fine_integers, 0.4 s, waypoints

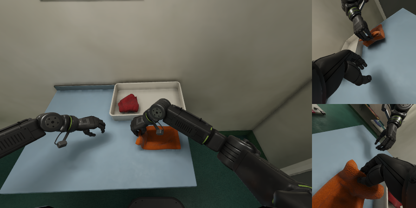R 425 83 71, -1 3 -100, -6 100 3, 5, tips 12 26 105, 19 44 106, 3 43 106, -11 39 103, -24 40 92. L 419 270 93, 4 -8 -100, -48 87 -9, 26, tips 13 -20 104, 17 -59 105, 4 -59 105, -10 -59 102, -23 -61 91. Base. Head 0 52. Camera 129 2 673, 62 0 -78, 0 -100 0
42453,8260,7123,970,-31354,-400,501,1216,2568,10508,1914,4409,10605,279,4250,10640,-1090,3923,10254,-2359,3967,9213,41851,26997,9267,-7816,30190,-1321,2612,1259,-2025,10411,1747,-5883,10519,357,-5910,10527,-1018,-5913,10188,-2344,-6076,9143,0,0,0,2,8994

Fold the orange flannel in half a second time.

42430,8106,7054,959,-31340,-401,0,1387,4420,9914,1716,3488,10270,362,3611,10320,-1039,3817,10254,-2351,3964,9213,41837,27007,9255,-7826,30194,-1314,2643,1250,-2024,10406,1744,-5878,10521,360,-5916,10524,-1016,-5919,10184,-2337,-6082,9140,2,3,-1,-25,8990
